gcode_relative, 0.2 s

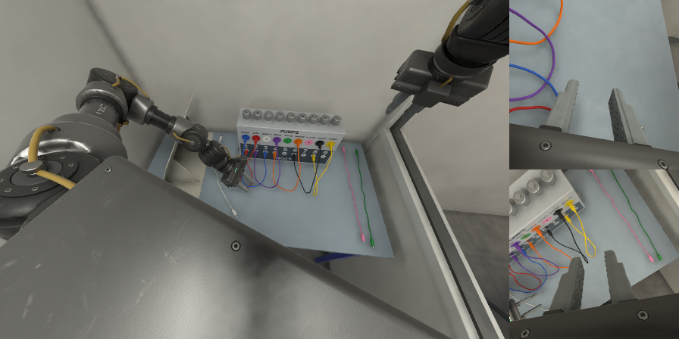R 546 -110 1353, 34 0 -94, 0 -100 0, 25. L 379 202 968, 9 -64 -77, -99 -14 0, 36. Base. Head 28 58. Camera 111 33 1610, 46 25 -85, 47 -88 0

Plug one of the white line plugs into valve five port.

T2 G91 G1 X-29.5 Y9.7 Z-27.2 A-1.8 B-0.4 C-12.5 S35.7
